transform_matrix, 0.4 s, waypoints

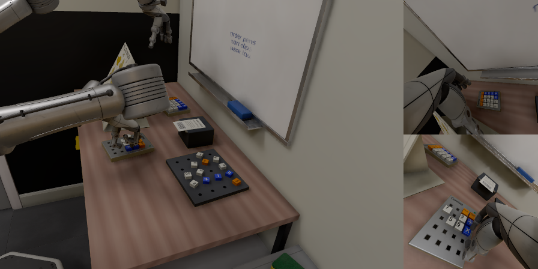R 550 -9 802, -11 2 -99, 98 -18 -11, 14, tips 16 30 122, 17 74 126, 7 47 80, -11 44 71. L 799 162 1112, 0 0 -100, -87 -49 0, 104, tips 9 10 133, 25 -112 135, 6 -113 135, -11 -113 131. Base. Camera 214 -817 1379, 56 65 -51, 79 -61 8
right matrix: 0.182 0.977 -0.111 0.550 0.983 -0.181 0.020 -0.009 -0.001 -0.113 -0.994 0.802; gripper: 0.014; thumb: 0.016 0.030 0.122; index: 0.017 0.074 0.126; middle: 0.007 0.047 0.080; ring: -0.011 0.044 0.071
left matrix: 0.495 -0.869 -0.001 0.799 -0.869 -0.495 0.001 0.162 -0.002 0.001 -1.000 1.112; gripper: 0.104; thumb: 0.009 0.010 0.133; index: 0.025 -0.112 0.135; middle: 0.006 -0.113 0.135; ring: -0.011 -0.113 0.131
base: 0.000 0.000 0.000

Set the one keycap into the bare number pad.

right matrix: 0.571 0.819 -0.062 0.650 0.821 -0.571 0.020 -0.086 -0.019 -0.063 -0.998 0.825; gripper: 0.013; thumb: 0.017 0.031 0.122; index: 0.018 0.072 0.124; middle: 0.007 0.047 0.079
left matrix: 0.495 -0.869 -0.001 0.799 -0.869 -0.495 0.003 0.162 -0.003 -0.001 -1.000 1.113
